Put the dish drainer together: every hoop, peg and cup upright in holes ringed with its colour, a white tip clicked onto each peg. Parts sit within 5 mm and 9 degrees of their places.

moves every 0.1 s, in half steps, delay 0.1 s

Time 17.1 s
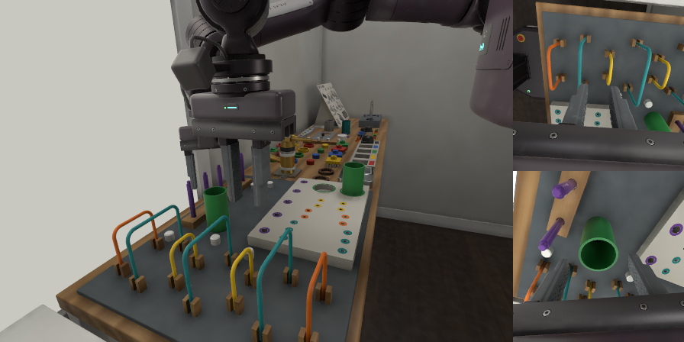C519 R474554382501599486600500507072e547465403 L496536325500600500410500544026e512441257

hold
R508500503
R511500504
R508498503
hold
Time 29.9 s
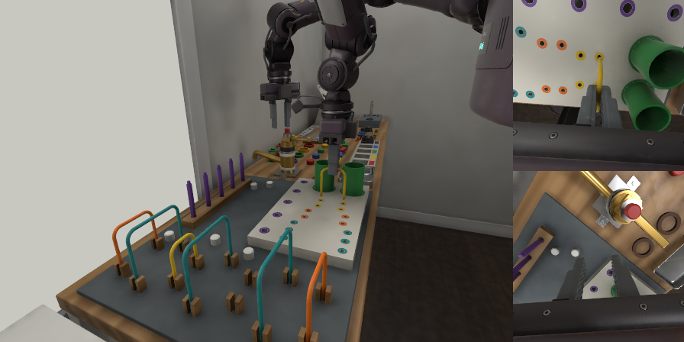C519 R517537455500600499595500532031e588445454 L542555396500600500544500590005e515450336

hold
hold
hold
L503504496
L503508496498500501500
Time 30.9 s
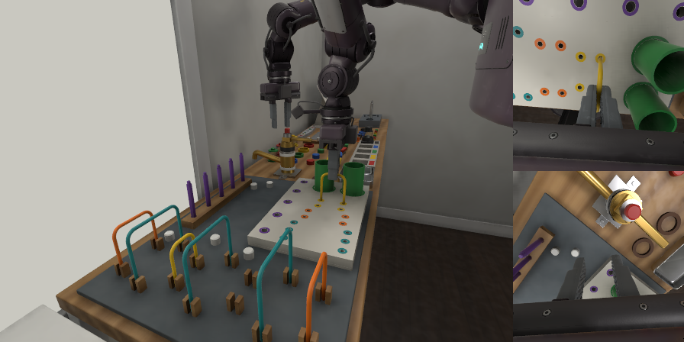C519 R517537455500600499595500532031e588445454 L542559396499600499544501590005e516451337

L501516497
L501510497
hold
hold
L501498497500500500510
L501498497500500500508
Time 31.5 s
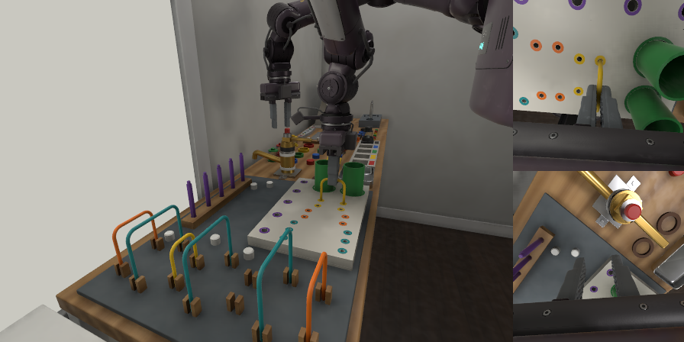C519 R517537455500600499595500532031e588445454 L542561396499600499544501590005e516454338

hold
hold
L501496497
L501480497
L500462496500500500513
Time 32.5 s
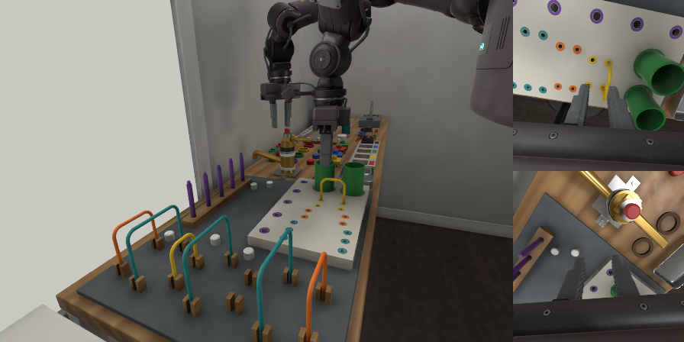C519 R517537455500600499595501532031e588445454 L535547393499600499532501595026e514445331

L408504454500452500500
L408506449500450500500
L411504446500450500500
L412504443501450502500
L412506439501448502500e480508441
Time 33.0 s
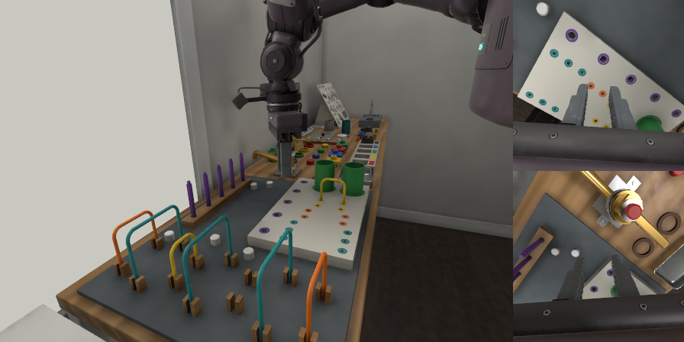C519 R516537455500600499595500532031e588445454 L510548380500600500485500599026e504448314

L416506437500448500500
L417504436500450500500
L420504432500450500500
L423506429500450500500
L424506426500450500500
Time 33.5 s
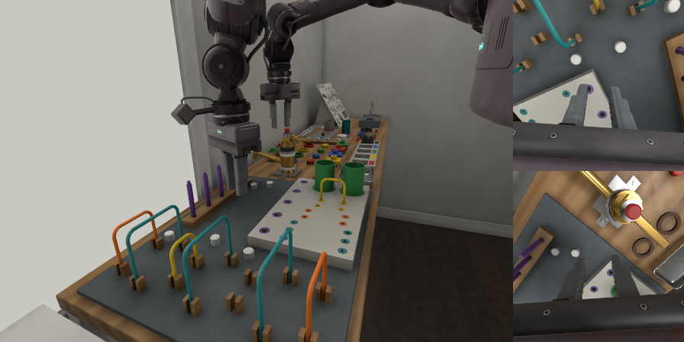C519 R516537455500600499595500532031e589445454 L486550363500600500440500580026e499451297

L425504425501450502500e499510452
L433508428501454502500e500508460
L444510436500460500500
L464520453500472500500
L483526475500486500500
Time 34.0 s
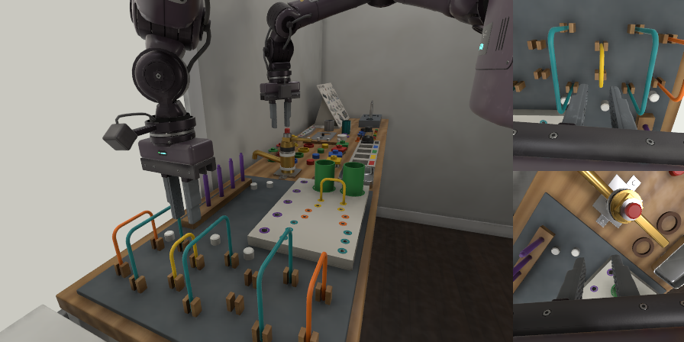C519 R516537455500600499595500532031e589445454 L468553344500600500412500548026e499454282

L496518491498494501500
hold
hold
hold
L502498499
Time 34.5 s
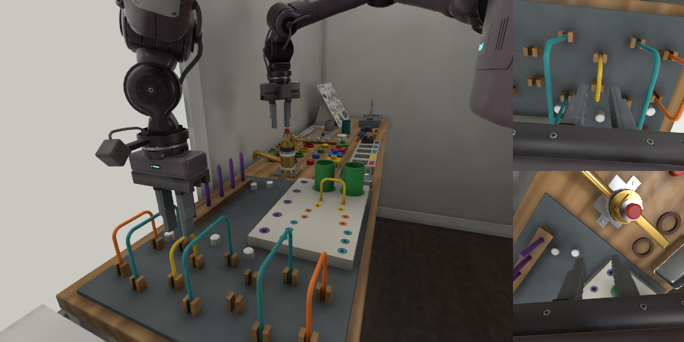C519 R516537455500600499595500532031e589445454 L466556342500600500410500544026e498457281

hold
L502506499
L502518499
L502526499500500500474
L502530499
L504522498
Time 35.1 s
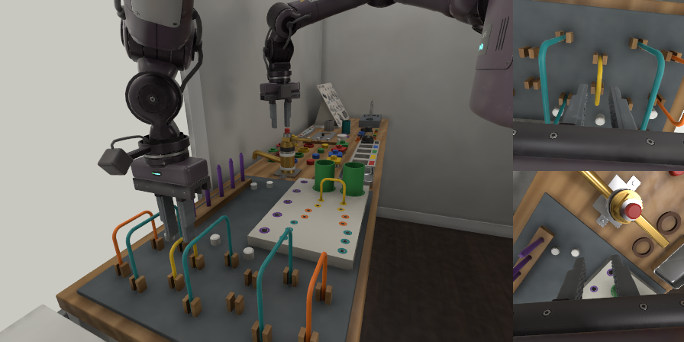C519 R516537455500600499595500532031e589445454 L466560342500600500410500544026e498458282

L504510498
hold
hold
hold
hold
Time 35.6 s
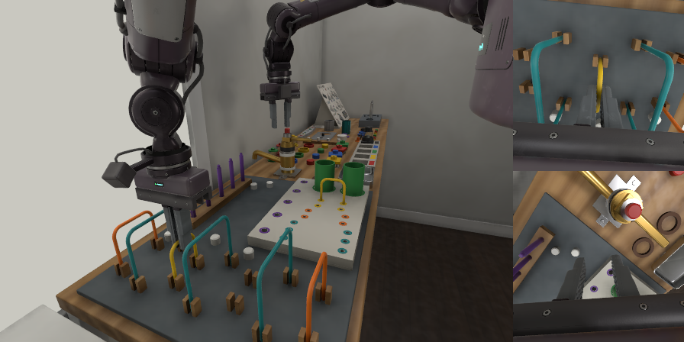C519 R516537455500600499595500532031e589445454 L466563342500600500410500544005e497460283

hold
L502482499
L502464499
L504444500502502499500
L510432502500504500500
L524438513500514500500e507466505
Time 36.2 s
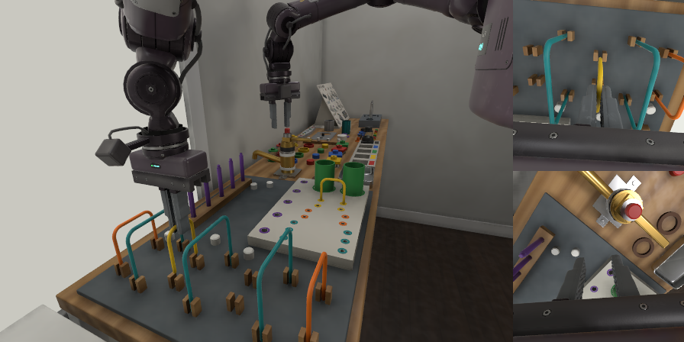C519 R516537455500600499595500532031e589445454 L466554343500600501411500545005e498457281

L544456525500526500500e506470513
L564478540500538500500e503482523
L580496550500548500500e500490536
L586504553500552500500e499492543
L587506555500554500500e500492549
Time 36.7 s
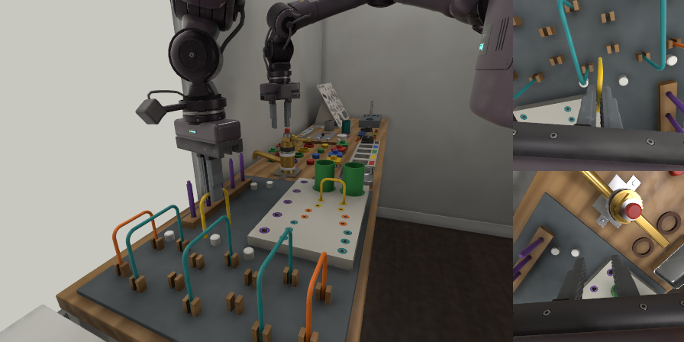C519 R516537455500600499595500532031e589445454 L482547353500600500430500572005e500450284

L587506555500554500500
L588504553500554500500
L588504553502554499500
L588504553502554499500
L587504555500552500500e514494573
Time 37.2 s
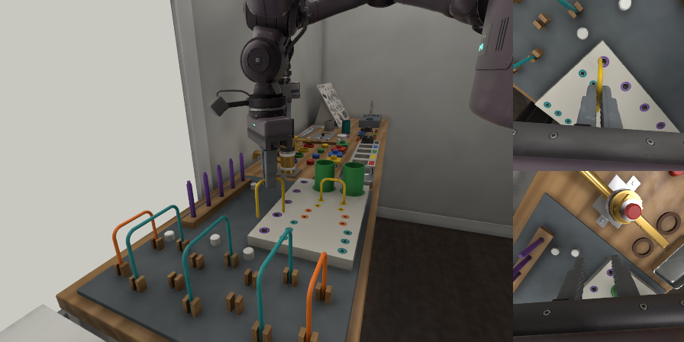C519 R516537455500600499595500532031e588445454 L506548368500600500476500597005e500448298

L586506553500552500500e521492579
L587504555500554500500
L586504553502552499500
L581508547502548499500
L571512541500544500500
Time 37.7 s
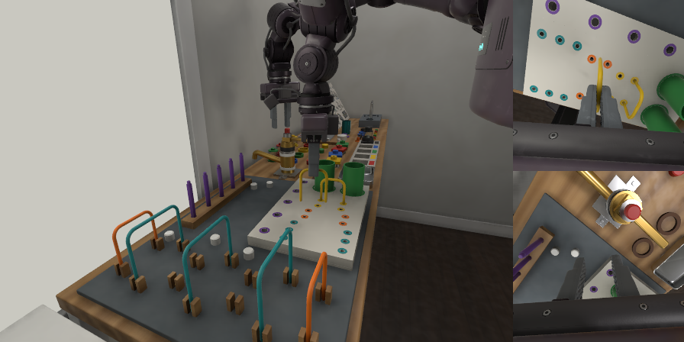C519 R517537455500600499595500532031e588445454 L530550384500600500526500597005e506447319

L546520526500528500500
L522524514502514499500
L507516501502506499500
hold
L501500497
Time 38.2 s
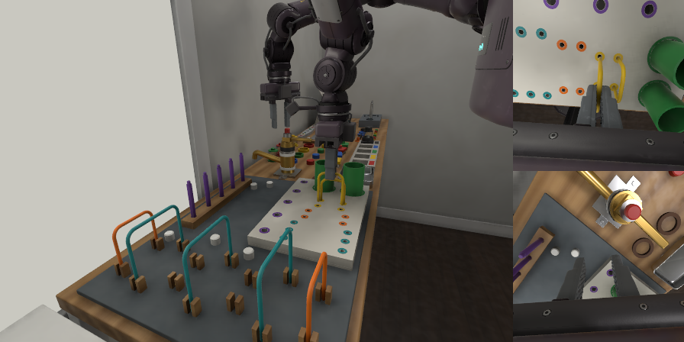C519 R516537455500600499595500532031e588445454 L539555389500600500544500590005e511449330

hold
hold
L501502497
L501508497498500501500
L501510497
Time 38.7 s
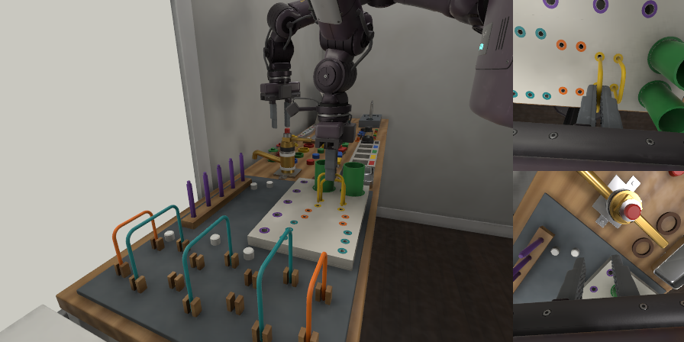C519 R517537455500600499595500532031e588445454 L539556389500600500544500590005e511450330

L501510497
L501512497
L501514497
L501516497
L501516497
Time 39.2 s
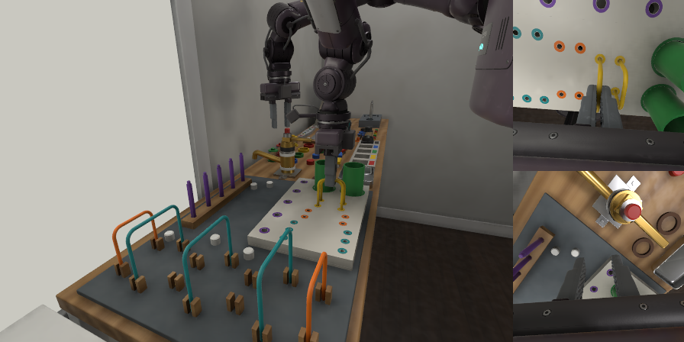C519 R517537455500600499595500532031e588445454 L539560389500600499544501590005e511452332

L501510497
hold
hold
L501498497500500500510
L501498497500500500508
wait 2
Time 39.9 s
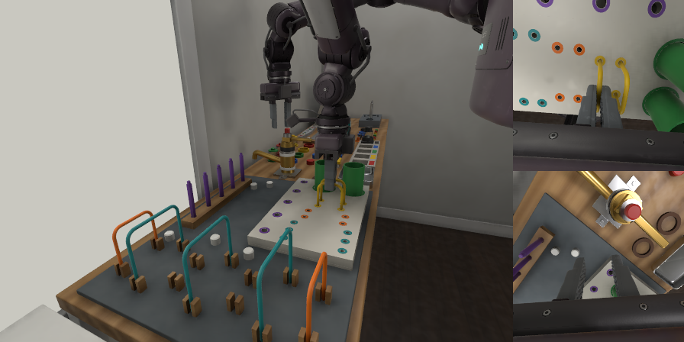C519 R517537455500600499595500532031e588445454 L539562389500600499544501590005e511453332

hold
hold
L501496497
L501480497
L500462496500498500513e502474490
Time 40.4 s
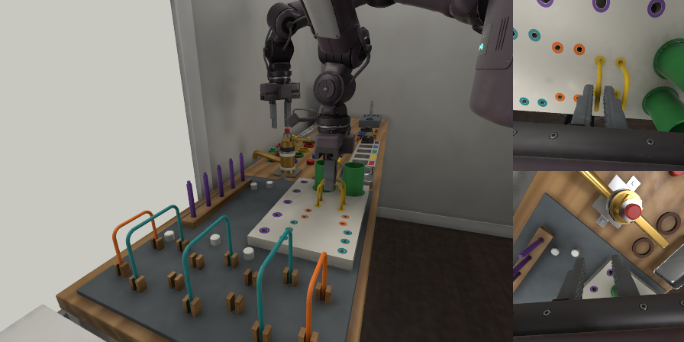C519 R517537455500600499595500532031e588445454 L539561389500600499544501590013e511453332

L499442489501494502500e501460479
L496432478500488500500
L489450454502472499500
L480474432500458500500
L474492415500450500500
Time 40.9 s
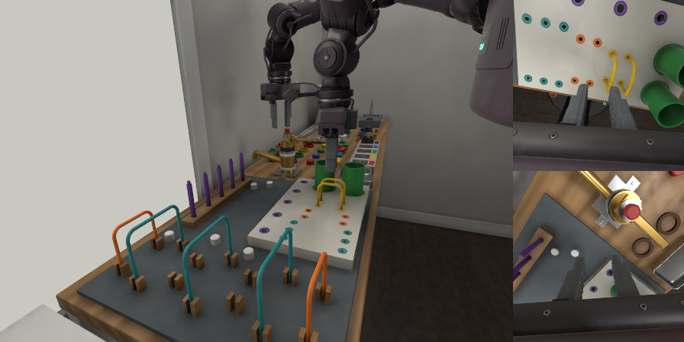C519 R517537455500600499595501532031e588445454 L537547382500600500529500596026e509445324

L474500410500444500500
L473502409500442500500e473508413
L475500408500444500500e482502409
L475500408500444500500
L474502410500444500500
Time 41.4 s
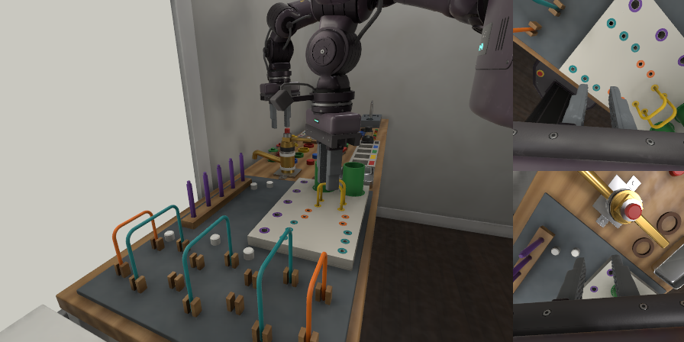C519 R516537455500600499595500532031e588445454 L529547358500600500476500597026e501446299

L473502409500444500500
L473502409500444500500
L473502409499444498500
L474502410497444499500e526518398
L476504414498446501500e535520403
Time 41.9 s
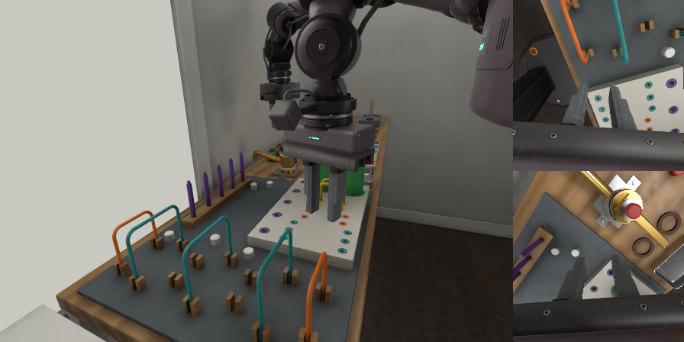C519 R516537455500600499595500532031e588445454 L521548333500600501429500570026e502451269

L477508422500452500500e540526409
L486518444500466500500
L493526472498482501500
L497518490
hold
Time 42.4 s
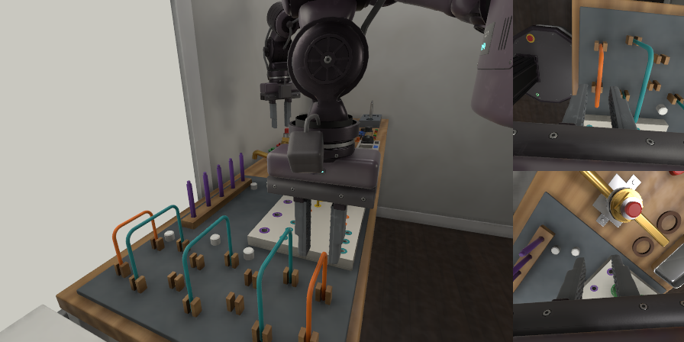C519 R516537454500600500595500532031e588445454 L517552318500600500410500544026e510458249

hold
hold
hold
hold
L503500501
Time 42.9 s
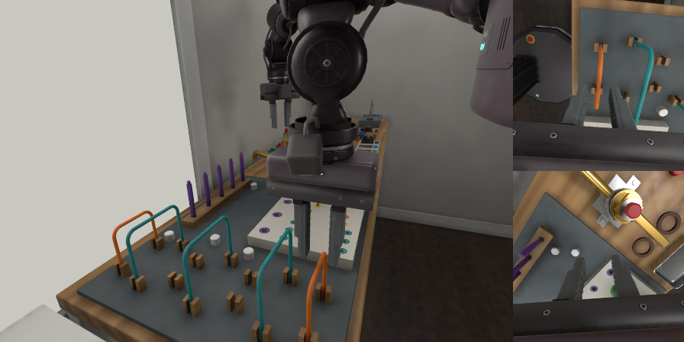C519 R516537454500600499595500532031e588445454 L517552318500600500410500544026e510458249

hold
L503498501
hold
hold
hold
L502512499
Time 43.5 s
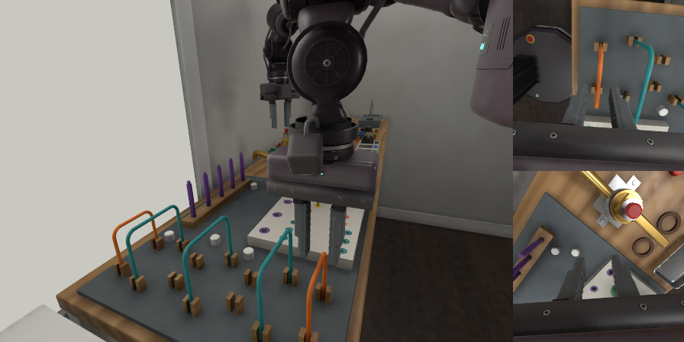C519 R516537455500600499595500532031e588445454 L517552318500600500410500544026e510458250

L502526499500498500474
L504532498
L502528499
L502516499
hold
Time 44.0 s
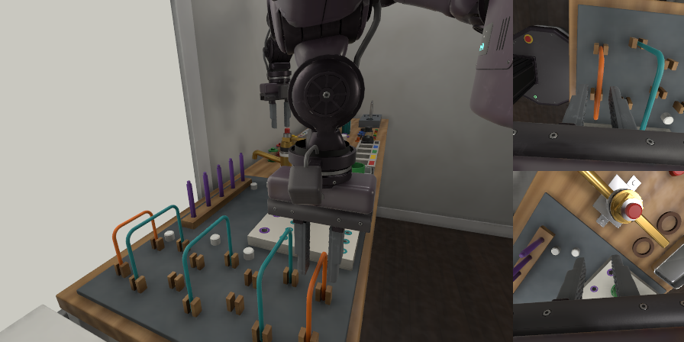C519 R516537455500600499595500532031e588445454 L517559318500600500410500543020e508460251

hold
hold
L502498499
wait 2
L502482499
L502460499
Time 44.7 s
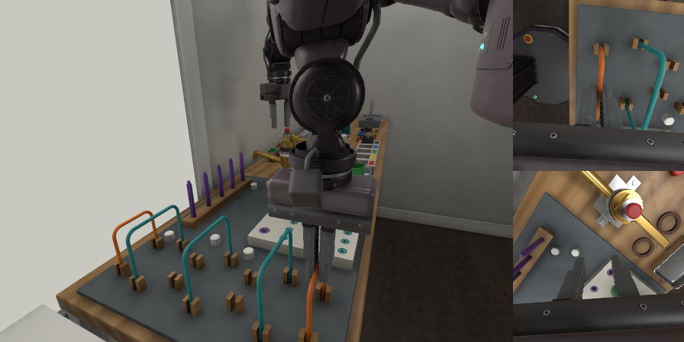C519 R516537455500600499595500532031e588445454 L517559318500600500410500543004e508461251

L504440503500502500500
L506430508500508500500
L512442530500522500500e492462529
L517462554500536500500e474456562
L521484570500548500500e467460587
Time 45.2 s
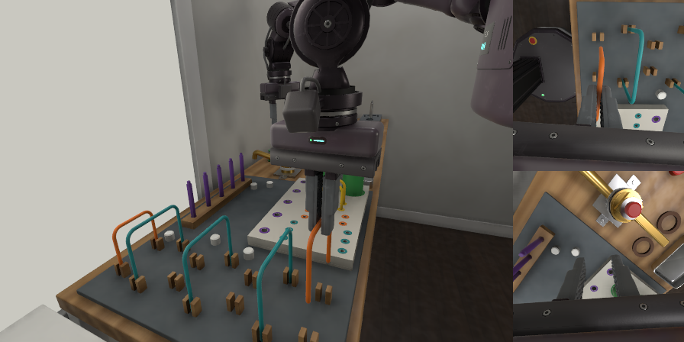C519 R517536454500600500595500532031e588445454 L518544322500600500416500554004e510454251

L524500582500556500500e464472600
L525506583500558500500e468484607
L527506582502558499500e479484602
L526504581502558499500e487488600
L526504581501558502500e492494597
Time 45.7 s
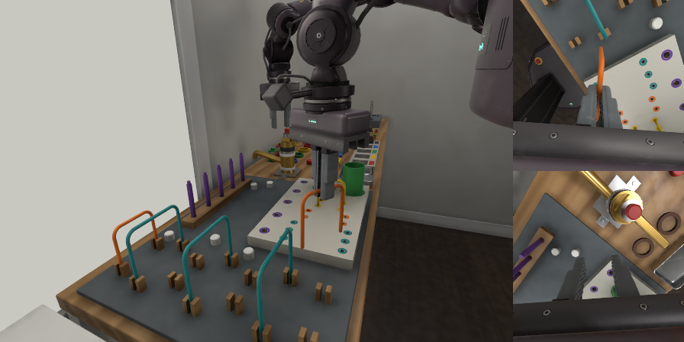C519 R516537455500600499595500532031e588445454 L524544345500600500455500590004e502446278

L526504581503558501500e502496595
L526506581502558499500e508496590
L524504580500558500500e513496590
L525504579501558502500e518498587
L524508577503556501500e524500580
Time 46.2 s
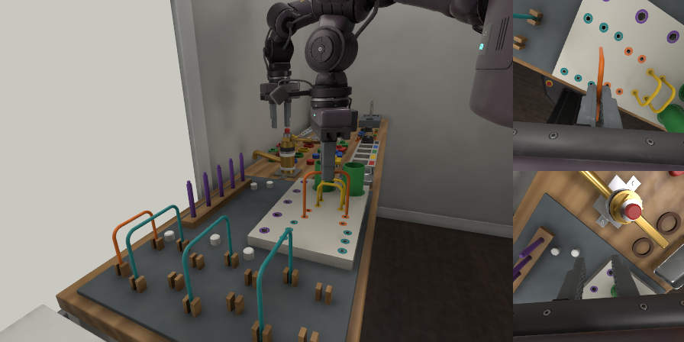C519 R516537455500600499595500532031e588445454 L531546368500600500510500599004e503444305

L524514571502552499500
L515520548500536500500
L507526523500518500500
L504518507
L501504497503502501500
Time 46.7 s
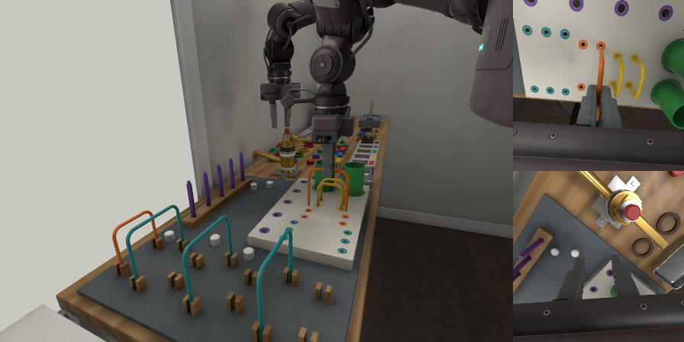C519 R517537455500600499595500532031e588445454 L536551382500600500543500590004e508446322

L500498496
hold
hold
L501504497
L501508497
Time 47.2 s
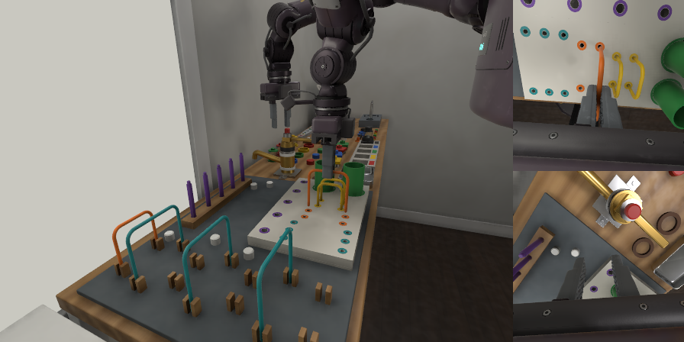C519 R517537455500600499595500532031e588445454 L535551382500600501544500590004e508446323

L501510497
L501510497
L501512497
L501514497500500500500
L501516497
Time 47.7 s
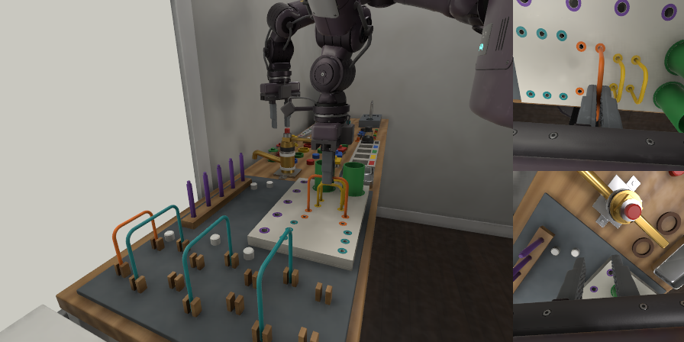C519 R517537455500600499595500532031e588445454 L535555382500600500544500590004e508448324

L501516497
L501510497
hold
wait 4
L500498496
hold
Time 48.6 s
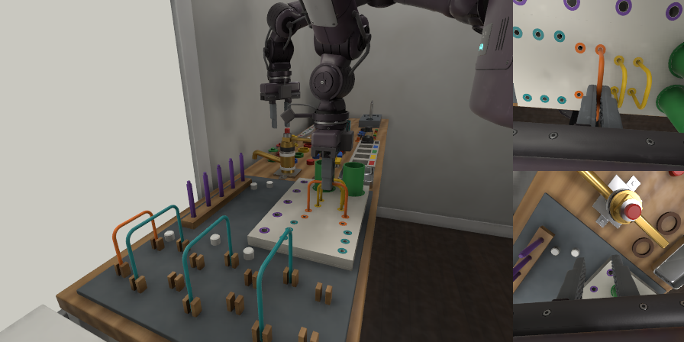C519 R517537455500600499595500532031e588445454 L535558382500600500544500590004e507450325

hold
hold
L501498497500500500510
L501498497500500500508
hold
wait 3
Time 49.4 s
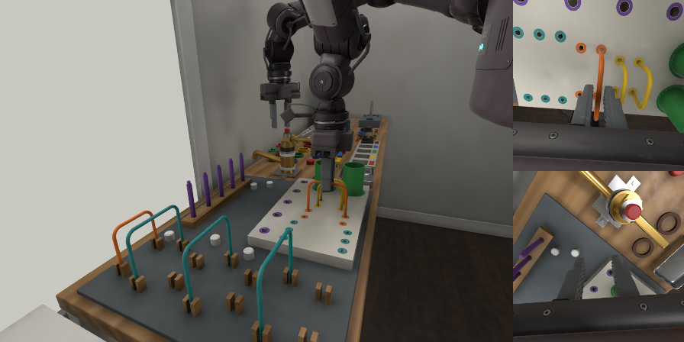C519 R517537455500600499595500532031e588445454 L535558382500600500544500590012e507450324

L501488497
L501470497
L496450495500498500513
L488434493500492500500e503462474
L466442485500482500500
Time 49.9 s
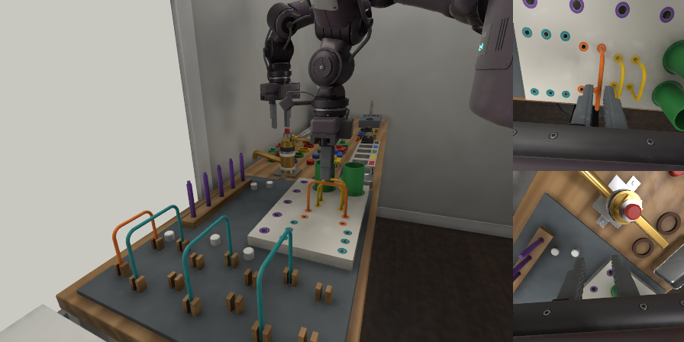C519 R517537455500600499595500532031e588445454 L534550382500600500542500591012e507447322

L438466477500470500500
L413488472500458500500
L400500469500452500500
L397506468500452500500
L397506468500450500500
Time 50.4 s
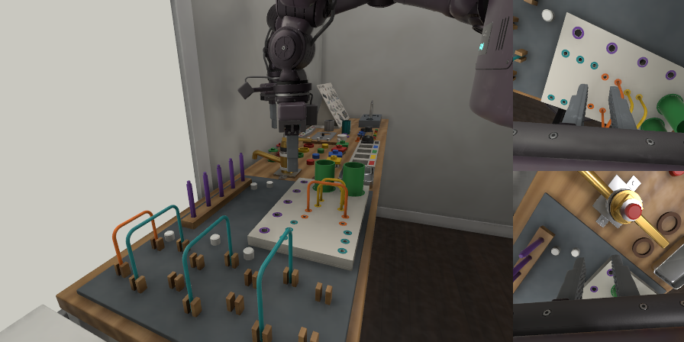C519 R516537455500600499595500532031e588445454 L513544376500600500508500600025e504444309

L398504465500450500500e489512468
L398504465500450500500e492510475
L397504468501450502500
L397506468501450502500
L397504466500450500500
